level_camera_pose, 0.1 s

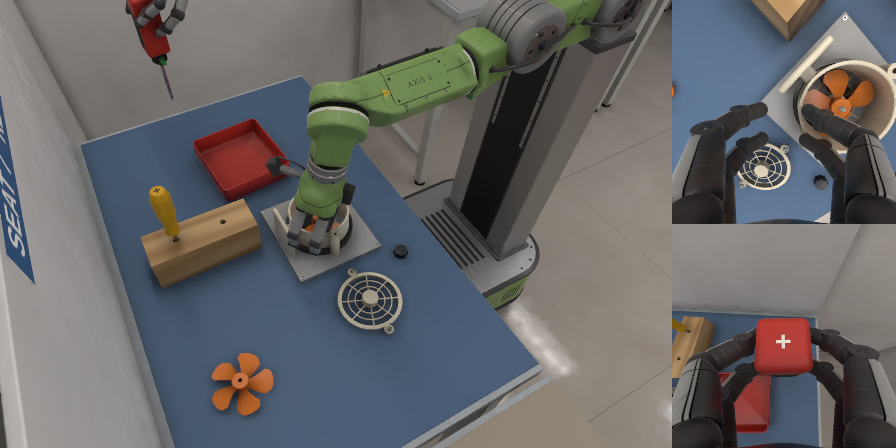R -333 451 812, -59 71 -38, -55 -1 84, 35, tips 18 -26 146, 18 25 146, -18 25 146, -18 -26 146. L -37 658 495, -17 99 -2, 32 8 94, 34, tips 18 25 147, 18 -25 147, -18 -25 147, -18 25 147. Base. Camera 747, 0 79 62, 100 -1 0
R417613453441571462445499584035t500500500i500500500m500500500r500500500 L491665374483599498532508594034t500500500i500500500m500500500r500500500 B500500500

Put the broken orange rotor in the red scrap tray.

R417613453441571462445500584020t500530486i501458478m501459479r501541480 L481663373477597488497512599033t500501500
